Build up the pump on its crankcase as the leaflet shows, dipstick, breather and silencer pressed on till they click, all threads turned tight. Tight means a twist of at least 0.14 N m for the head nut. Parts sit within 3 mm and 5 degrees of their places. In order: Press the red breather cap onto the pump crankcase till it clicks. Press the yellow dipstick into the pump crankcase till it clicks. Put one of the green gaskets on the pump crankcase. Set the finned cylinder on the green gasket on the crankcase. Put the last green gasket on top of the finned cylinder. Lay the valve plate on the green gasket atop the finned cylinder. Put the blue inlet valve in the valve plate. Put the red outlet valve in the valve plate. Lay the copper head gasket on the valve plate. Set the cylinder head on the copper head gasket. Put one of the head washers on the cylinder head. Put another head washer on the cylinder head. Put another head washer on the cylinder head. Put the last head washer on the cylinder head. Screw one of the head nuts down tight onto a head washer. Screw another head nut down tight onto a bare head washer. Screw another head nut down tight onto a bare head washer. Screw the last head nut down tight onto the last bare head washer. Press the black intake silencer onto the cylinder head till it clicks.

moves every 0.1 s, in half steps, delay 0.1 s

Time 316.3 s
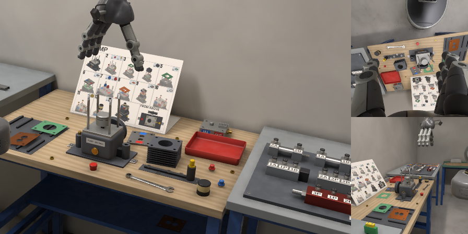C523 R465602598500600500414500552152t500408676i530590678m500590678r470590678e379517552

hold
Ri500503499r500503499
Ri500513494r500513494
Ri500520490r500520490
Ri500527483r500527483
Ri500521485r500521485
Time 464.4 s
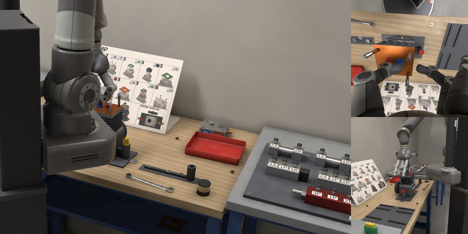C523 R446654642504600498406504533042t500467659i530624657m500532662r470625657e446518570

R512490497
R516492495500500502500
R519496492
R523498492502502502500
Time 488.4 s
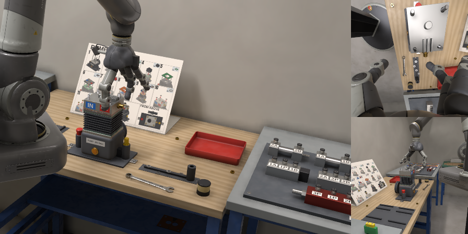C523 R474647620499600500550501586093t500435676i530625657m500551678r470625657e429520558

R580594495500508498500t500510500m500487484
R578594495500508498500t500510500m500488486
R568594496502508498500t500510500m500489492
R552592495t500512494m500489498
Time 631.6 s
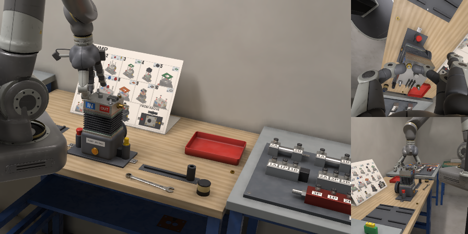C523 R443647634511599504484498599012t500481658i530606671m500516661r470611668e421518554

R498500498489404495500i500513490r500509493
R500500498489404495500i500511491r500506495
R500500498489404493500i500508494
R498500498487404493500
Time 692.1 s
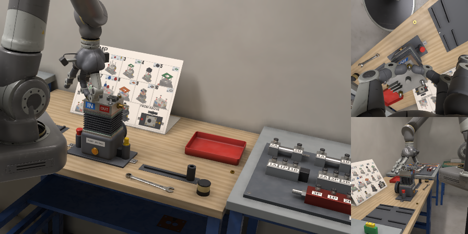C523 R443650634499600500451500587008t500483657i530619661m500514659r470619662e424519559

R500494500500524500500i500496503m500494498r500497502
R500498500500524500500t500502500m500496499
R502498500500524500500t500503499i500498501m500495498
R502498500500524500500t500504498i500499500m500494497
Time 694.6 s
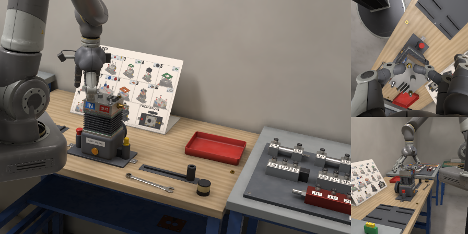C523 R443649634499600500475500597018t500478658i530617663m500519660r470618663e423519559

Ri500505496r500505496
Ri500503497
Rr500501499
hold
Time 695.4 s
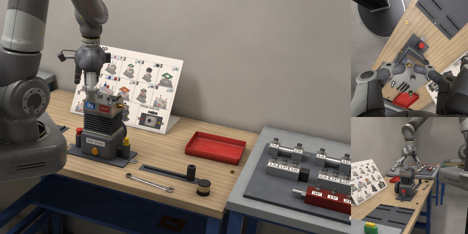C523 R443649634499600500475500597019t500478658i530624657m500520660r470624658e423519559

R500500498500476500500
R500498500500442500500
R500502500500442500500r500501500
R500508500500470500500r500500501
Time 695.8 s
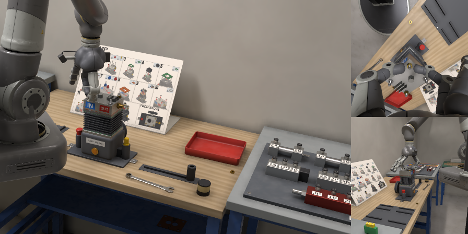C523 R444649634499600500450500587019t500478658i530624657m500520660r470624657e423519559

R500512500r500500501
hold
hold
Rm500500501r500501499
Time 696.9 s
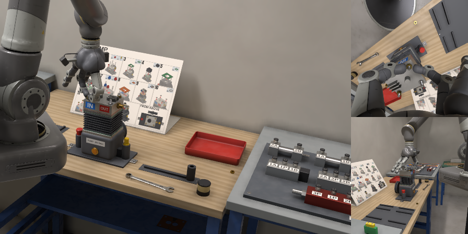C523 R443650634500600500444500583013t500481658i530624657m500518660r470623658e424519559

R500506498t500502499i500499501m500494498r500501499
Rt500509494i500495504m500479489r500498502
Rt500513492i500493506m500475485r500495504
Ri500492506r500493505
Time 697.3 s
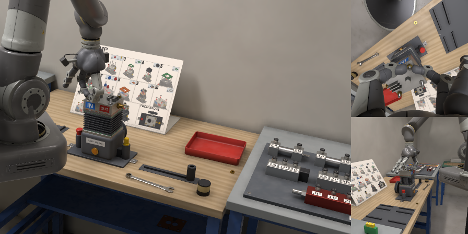C523 R444650634500600500444500583009t500483656i530620660m500515658r470620661e424519559

Rt500515492i500492506m500476486r500494505
Rt500515491i500492506m500475485r500497502
Rt500516491i500493505m500474484
Rt500517490i500492505m500474483r500499500
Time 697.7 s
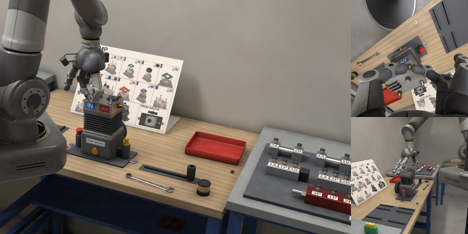C523 R443650634500600500444500583008t500483657i530611667m500515659r470612667e424519559

Ri500492505m500473483r500496502
Ri500492505m500472482r500494504
Rt500518489m500472481r500492505
hold
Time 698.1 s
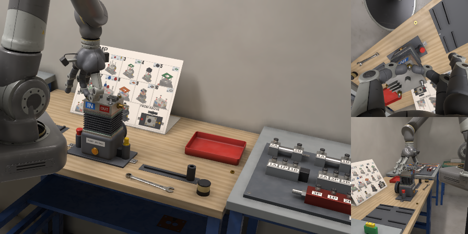C523 R443650634500600500444500583008t500483657i530602673m500515659r470606671e424519559

Rt500519488i500497501m500471480
Rm500470479r500497501
hold
Rt500520487i500499501m500469478r500496502
R500504498500506500500
R500502498500516500500t500521486i500498501m500468476r500496502
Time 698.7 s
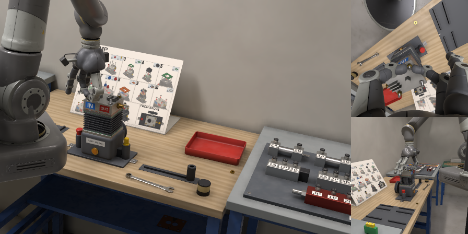C523 R443650634500600500444500583008t500483657i530599675m500515659r470600674e424519559

R500500500500524500500
R500496500500528500500i500497501m500467475r500497501
R500496500500528502500
R500494500500528502500
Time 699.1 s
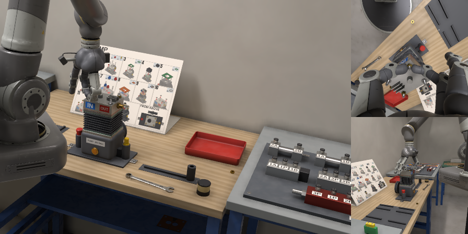C523 R444650634500600500460500591007t500484658i530596676m500514660r470596676e424519559

R500494498500528500500
R500496498500526500500
R500496498502520500500
R500496500502512500500
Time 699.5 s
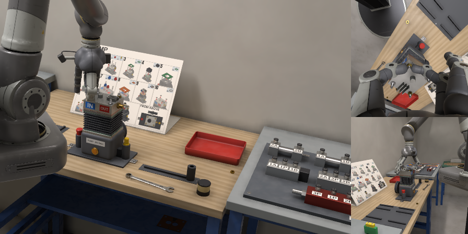C523 R444649634499600499478500597007t500484658i530595676m500514660r470595676e423519559

hold
hold
Rt500517489m500474482
Rt500506497m500490495
Rt500499500m500501500
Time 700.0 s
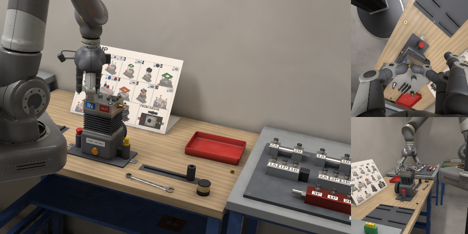C523 R444649634499600500480500598007t500483658i530595676m500514660r470595676e423519559

Rt500498500m500502500
Rt500496500m500504500
Rt500495500m500505500
Rt500495500i500514492m500504500r500514493
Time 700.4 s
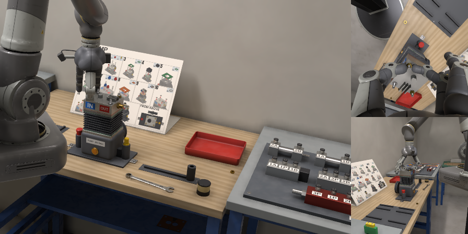C523 R444649634499600500481500598012t500481658i530595676m500517660r470595676e423519559

Rt500497500i500517491m500503500r500520489
Ri500517490r500519488
Ri500514490r500515489
Ri500512490r500511492
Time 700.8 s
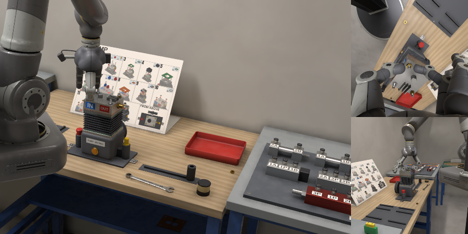C523 R444649634499600500481500598019t500478658i530613666m500520660r470615665e423519559

Ri500509493r500507494
hold
Ri500503498r500502498
Rr500503497
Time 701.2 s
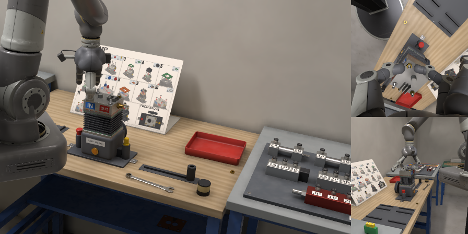C523 R444649634499600500481500598020t500477658i530624657m500520660r470620661e423519559

R500498500r500503497
R500486498r500505496
R498472498500504500500r500503497
R494460497500518500500r500505496
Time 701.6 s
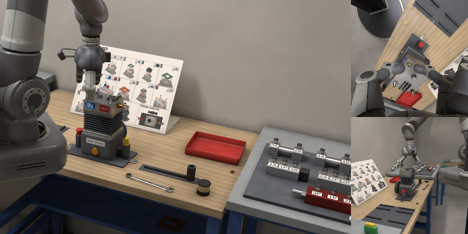C523 R443646634499600500482500598020t500477658i530625657m500520660r470621660e422519557

R487458495500534500500r500505496
R481468492500554500500
R475482488498570500500r500502498
R469492489498580500500
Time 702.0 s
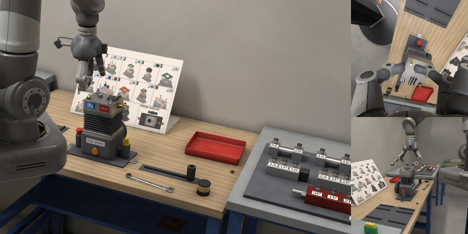C523 R439639632500600500521500598020t500477658i530625657m500520660r470625657e417518551

R467498487500586502500
R468498485500588502500
R468498485500588500500
R469500487500588500500
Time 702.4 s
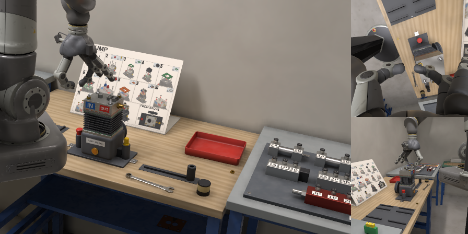C523 R432638629500600501577500564020t500477658i530625657m500520660r470625657e413517547

R467504487500588500500
R469506487500588500500
R468514485500586500500
R471528487500582502500
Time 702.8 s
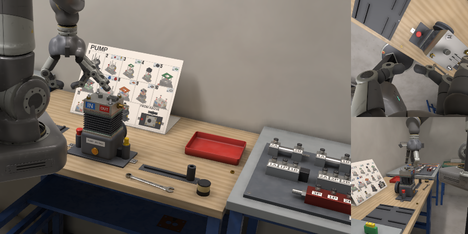C523 R425640626501600500600499502020t500477658i530625657m500520660r470625657e410517544

R473544488500578502500
R475560490500568500500
R477574490500560500500
R481580492502554500500
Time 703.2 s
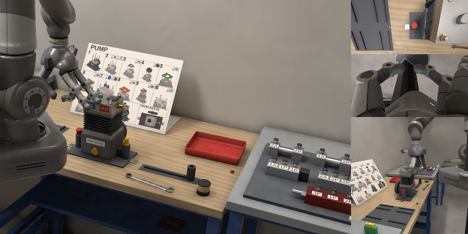C523 R420653623500600500587500451020t500477658i530625657m500520660r470625657e414518550

R483586494502548500500
R485588493502542500500
R487590495500534500500e554524585
R492592497500524500500
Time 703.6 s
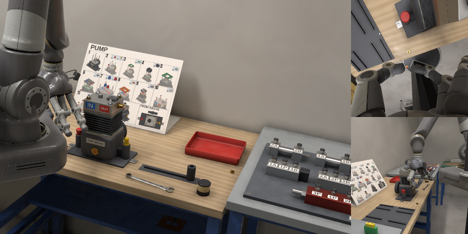C523 R416673622500600500567499426020t500477658i530625657m500520660r470624657e425521568

R496586496502514500500
R496576498e497532581
R498556498e484526562
R502534500e481516538
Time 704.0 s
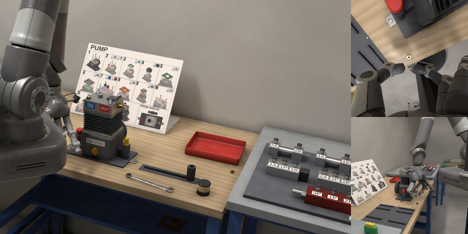C523 R415689622500600500563500422020t500477658i530625657m500520660r470624657e427529586

R502516500e488508517
R502504500e492502505
hold
hold
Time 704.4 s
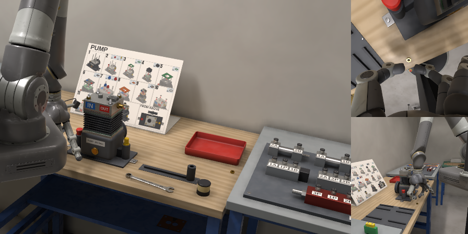C523 R416692622500600500563500422020t500477658i530625657m500520660r470624657e425530588

hold
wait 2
R498512500
R498524500
R498536502e486524541
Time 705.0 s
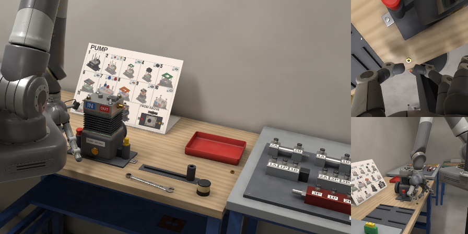C523 R416694622501600500563500422020t500477658i530625657m500520660r470624657e424531591

R500542502498500502500e480528546
R500534500e481522536
R500518500e486512519
Re493504507
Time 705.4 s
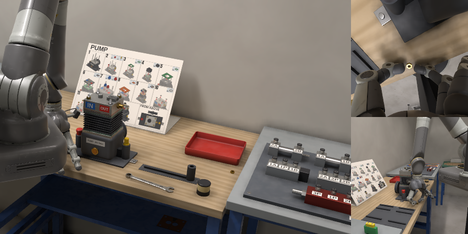C523 R415701622499600499563500422020t500477658i530625657m500520660r470624657e421536599

R500500500
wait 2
Rt500505500m500495500
hold
Rt500505500m500495500
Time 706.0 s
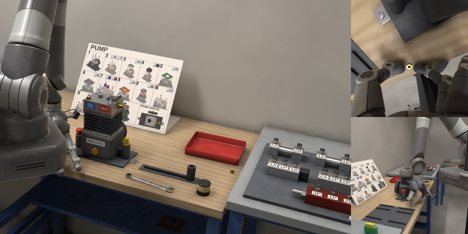C523 R415701622500600499563500422015t500479658i530625657m500518660r470624657e421536599

Rt500504500m500495500
Rt500503500m500495500
Rt500504500m500495500
Rt500500499m500499499
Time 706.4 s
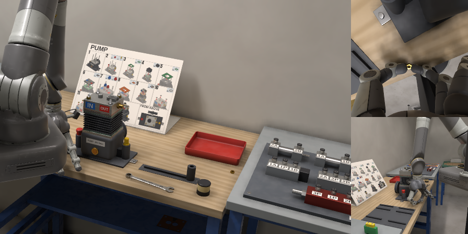C523 R415701622500600500563500422006t500483659i530625657m500512661r470624657e421536599

Rt500501498i500499501m500497498r500498501
Rt500502498i500496504m500495497r500494505
Rt500503498i500493506m500495497r500493506
Rt500504498i500492507m500494497r500492506
Rt500505498i500492506m500493497r500492506
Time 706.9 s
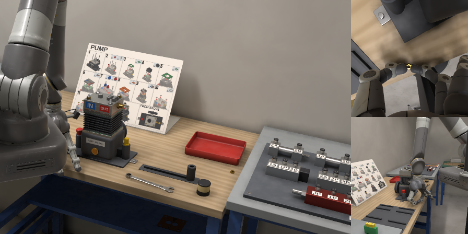C523 R415701622500600500563500422006t500483658i530620661m500512660r470618662e421536599

Rt500505497i500492506m500492496r500492506
Ri500492506r500492505
Ri500492505r500492505
R500500500i500493505r500492505
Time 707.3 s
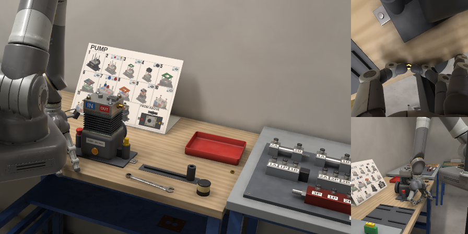C523 R416701622500600499563499422005t500483658i530614666m500512660r470608669e420536599

R500496500r500492505
R500482500i500492505r500492504
R500462500i500495503r500495502
R500436500i500497502r500497501e498458434
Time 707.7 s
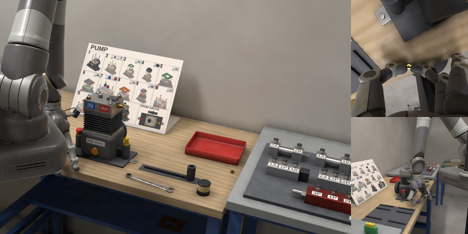C523 R416698622500600499563499422005t500483658i530607671m500512660r470598675e421533594

R500412500i500496502r500497501e493448404
R502396500500494500500e495446386
R510386499500486500500
R518384500500476500500i500497501
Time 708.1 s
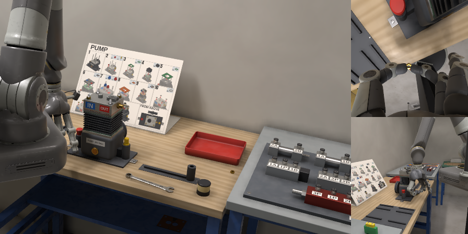C523 R416678622500600500565500424005t500483658i530602673m500512660r470595676e419522570

R526386504498464500500i500496502
R535390505498454500500
R539394504498448500500i500496502
R543404504498442500500
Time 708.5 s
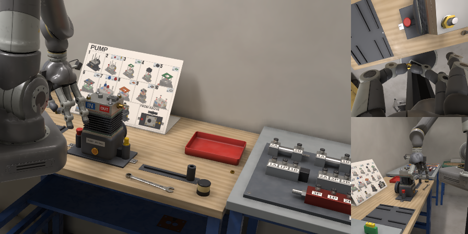C523 R422653623500600501584500446005t500483658i530598675m500512660r470595676e413517547

R547422506498436500500
R553444507498430500500
R559468507498424500500
R559484507498420498500
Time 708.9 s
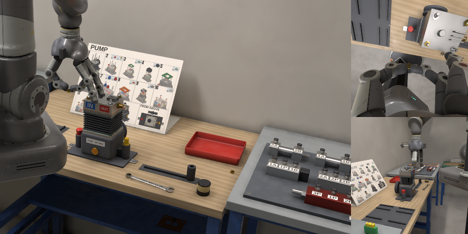C523 R433638624500600501600500493005t500483658i530596676m500512660r470595676e412517542

R561496508498418498500
R559500507500418500500
R559502507500420500500
R561500504500418498500
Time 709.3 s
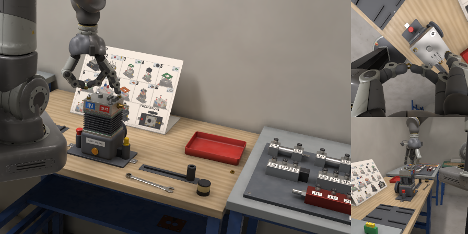C523 R446637626499600500585500553005t500483658i530596676m500512660r470595676e416517547

R559502507500418498500
R557506507500422500500
R549514506500434500500
R536522503500452498500
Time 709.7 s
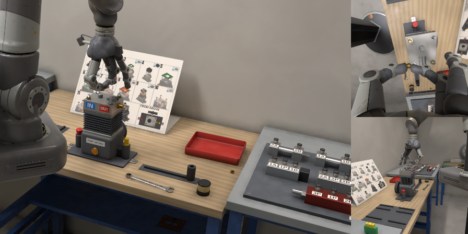C523 R458638627499600500541500591005t500483658i530596676m500512660r470595676e420518553

R520522502500472498500
R508518501502488498500
R502510500502496500500
hold
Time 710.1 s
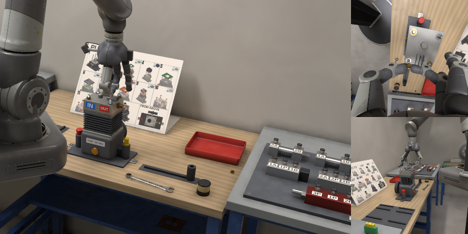C523 R462642628500600500523500597005t500483658i530596676m500512660r470595676e422519556

hold
hold
hold
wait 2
R500504498
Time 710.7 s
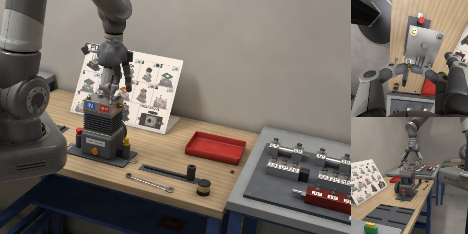C523 R462642628500600500522500597005t500483658i530596676m500512660r470595676e422519556

R498510498
R500516498
R500518500498500498500
R500516500
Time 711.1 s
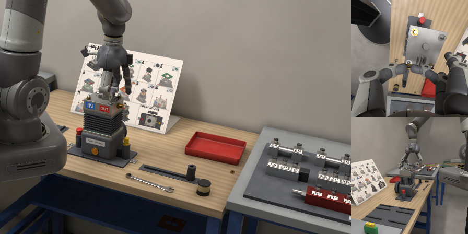C523 R462646628500600500523500597005t500483658i530596676m500512660r470595676e423519557

R498512500500500500500
hold
hold
R500502498502542500500
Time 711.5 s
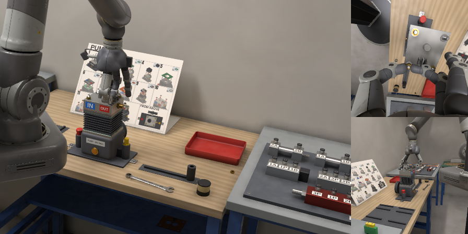C523 R462647628500600500523500597006t500483658i530596676m500512660r470595676e423519558

R502500498502586502500
R502500498502600502500
R500500498502602502500
R500500498504602502500
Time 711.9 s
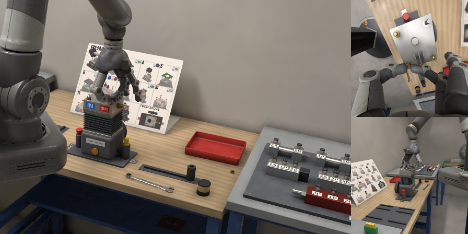C523 R462647627500600501580499560006t500483658i530596676m500512660r470595676e423519557

R500500498504600504500
R500500498504600504500
R500500498502598504500
R498500498503596506500
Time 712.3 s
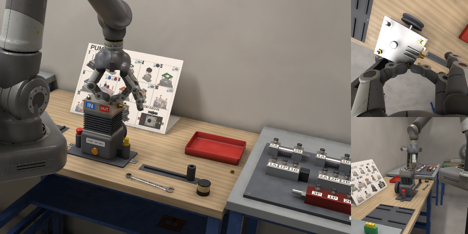C523 R463647627499600504599501488006t500483658i530596676m500512660r470595676e422519556

R498498498503596506500
R498498498503596506500
R498498498503596506500
R498498498503596508500
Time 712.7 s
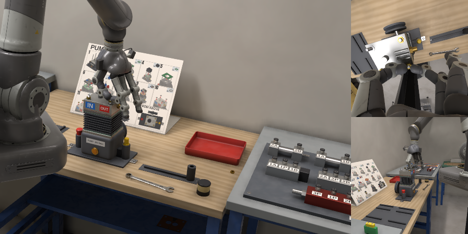C523 R462647627499600507565506425005t500483658i530596676m500512660r470595676e422518555

R498498498503596508500
R496498500503596508500
R496498500503594508500
R498498500503572508500
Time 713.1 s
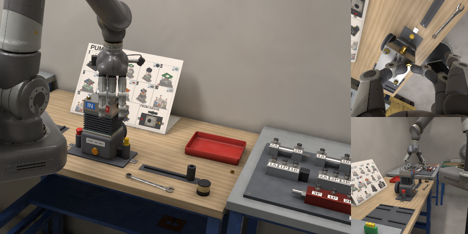C523 R462647627499600510498510400005t500483658i530596676m500512660r470595676e421518553

R498498500500534504500
R498498500500508500500
hold
hold
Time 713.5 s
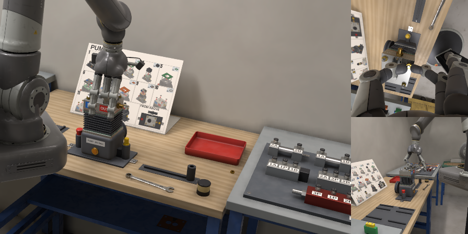C523 R462647627499599510482510402005t500483658i530596676m500512660r470595676e421518553

R500498500500498500500t500503498m500496498
R500498500500488500500t500501500m500499500
R500498500502456496500t500498500m500502500
R500500500503424492500t500497500m500503500
R500500500503410490500t500496500m500503500
